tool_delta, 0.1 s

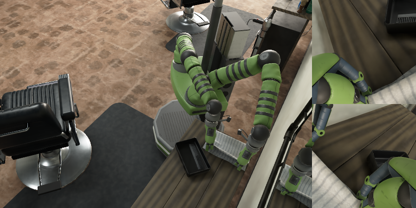R 320 1194 742, 12 98 15, -29 18 -94, 0, tips 14 34 146, 23 46 144, 6 47 144. L 470 1194 640, 19 94 29, 52 -34 78, 0, tips 14 -34 146, 24 -46 144, 6 -48 143. Camera 2048, 1 75 66, 100 -2 0

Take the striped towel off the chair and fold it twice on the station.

R500500500t502512499i498492496m500496498 L499500500500500500501t501489499i497508496m500504498
